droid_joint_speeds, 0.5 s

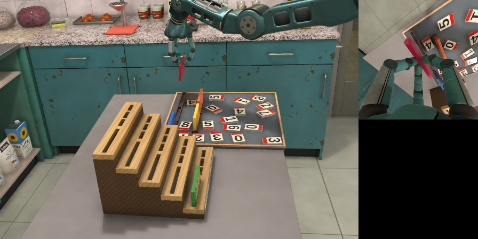R joints 17 67 42 -20 -74 -150, 688 -222 168, -1 0 -100, -67 74 0, 7, tips 0 -10 150, 14 8 151, -8 5 149. Torso joints 680. Base. Camera 179 1066 644, 34 -82 -46, -93 -35 -6

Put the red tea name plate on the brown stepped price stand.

[0.00, 0.01, -0.01, 0.00, 0.00, 0.00, 1.00, 0.000, 0.000, 0.000, 0.000, 0.000, 0.000, 0.000, 0.000, 0.000, 0.073, 0.000, 0.000, 0.000]
